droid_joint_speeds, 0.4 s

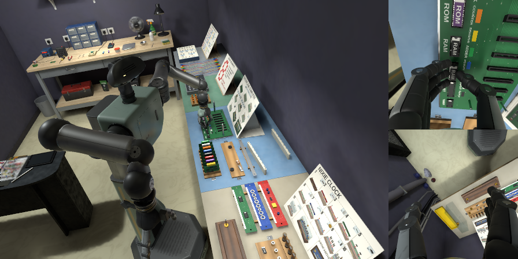R joints -7 139 2 93 -77 48 13, 429 -523 452, 0 0 -100, 0 100 0, 126, tips 0 -75 145, 23 74 147, 0 74 147, -23 74 147. L joints 87 117 -118 111 -61 -9 -70, 176 587 39, -2 -1 -100, 88 47 -2, 12, tips 0 15 144, 23 -12 147, 0 -15 147, -23 -12 146. Torso joints 804. Base. Camera 789 -895 1188, -35 73 -59, 93 34 -13

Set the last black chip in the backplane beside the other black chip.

[0.00, 0.00, 0.00, 0.00, 0.00, 0.00, 0.00, 0.00, 0.000, 0.000, 0.000, 0.000, 0.000, 0.000, 0.000, 0.000, 0.000, 0.000, 0.000, 0.000, 0.00, 0.00, -0.02, 0.01, 0.02, -0.03, 0.01, 0.94, 0.000, 0.005, 0.002, 0.000, 0.000, 0.000, 0.000, 0.000, 0.000, 0.000, 0.000, 0.000, 0.000, 0.000, 0.000, 0.000]
